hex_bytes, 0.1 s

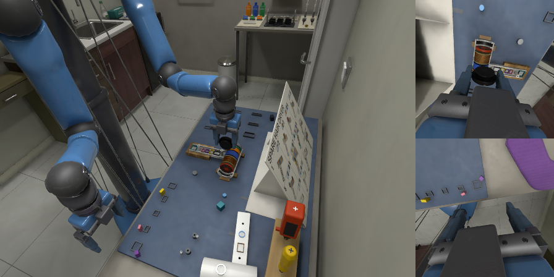R -319 584 293, 0 100 0, -35 0 -94, 94. L 21 573 597, 0 100 1, -93 0 36, 55. Base. Camera 1566, -5 68 74, 100 8 0

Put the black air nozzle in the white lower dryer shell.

8008008008008008000008C17D7890800800800788800800800
